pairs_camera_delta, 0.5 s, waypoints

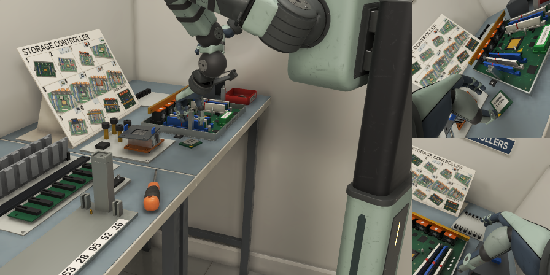R 12 -297 1619, -31 95 -7, -87 -25 42, 81, tips 13 -11 103, 20 89 104, 5 90 105, -8 34 55. L -40 -49 1281, 6 91 40, 77 21 -60, 46, tips 13 -10 105, 20 -69 106, 5 -68 105, -9 -34 56. Base. Camera 481, 2 -93 -36

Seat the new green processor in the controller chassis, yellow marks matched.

R: position x=+0 y=+0 z=-1 thumb thumb_x=+0 thumb_y=+1 thumb_z=+0 index index_x=+0 index_y=+0 index_z=+1 middle middle_x=+0 middle_y=+0 middle_z=+0 ring ring_x=+0 ring_y=+0 ring_z=-1 | L: position x=-1 y=-2 z=+3 rotation rx=-2.7 ry=-3.2 rz=+3.5 grip=+1 thumb thumb_x=+0 thumb_y=+0 thumb_z=+0 index index_x=+0 index_y=+0 index_z=+0 middle middle_x=+0 middle_y=+0 middle_z=+0 ring ring_x=+0 ring_y=+1 ring_z=+0 | base forward=+0 left=+0 turn_left=+0.0
